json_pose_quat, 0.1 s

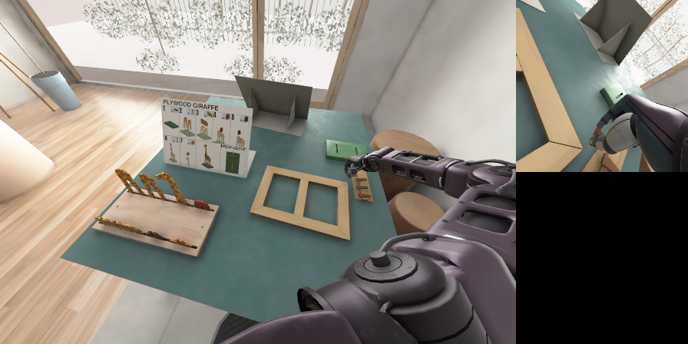R 405 -579 861, -2 -8 -100, 95 -31 1, 6, tips 13 27 105, 13 54 106, 5 37 59, -8 35 52, -18 33 47. Base. Head -24 48. Camera 122 -36 1408, 61 -27 -75, -41 -91 0
{"arm": {"position": [0.405, -0.579, 0.861], "rotation": [0.027, 0.809, 0.586, -0.032], "gripper": 0.006, "thumb": [0.013, 0.027, 0.105], "index": [0.013, 0.054, 0.106], "middle": [0.005, 0.037, 0.059], "ring": [-0.008, 0.035, 0.052], "little": [-0.018, 0.033, 0.047]}, "base": [0.000, 0.000, 0.000], "head": [-0.421, 0.839]}

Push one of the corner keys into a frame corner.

{"arm": {"position": [0.395, -0.549, 0.861], "rotation": [0.010, 0.759, 0.651, -0.005], "gripper": 0.000, "thumb": [0.013, 0.032, 0.104], "index": [0.014, 0.048, 0.105], "middle": [0.005, 0.036, 0.059], "little": [-0.017, 0.033, 0.048]}, "head": [-0.418, 0.839]}
